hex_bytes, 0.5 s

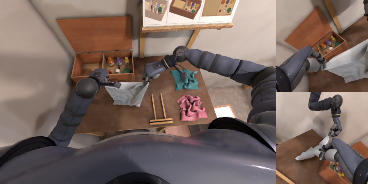R 48 556 312, -28 96 -8, -92 -29 -25, 0, tips 18 50 124, 27 54 127, 5 39 119, -10 42 56, -22 41 51. L -172 542 304, -1 99 12, 6 12 -99, 0, tips 14 -38 126, 24 -50 126, 6 -53 126, -10 -43 56, -22 -42 51. Base. Head -6 66. Camera 782, 0 91 41, 100 0 0

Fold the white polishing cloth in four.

5B698757A8297619A9FFF8008008008008008008008008008008008008008008006E05F95DB8C180D7C0FFF800800800800800800800800800800800800800800800800800800800800
